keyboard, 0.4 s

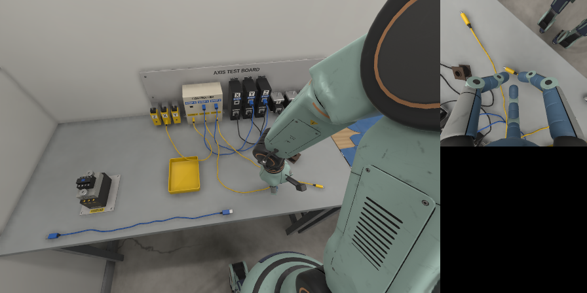R 199 607 284, 29 95 7, -92 30 -25, 19, tips 0 -18 146, 15 9 147, -15 9 146. Base. Head -8 54. Camera 1542, 0 81 59, 100 0 0

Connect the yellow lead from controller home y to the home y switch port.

> a3 f34 w17 q7
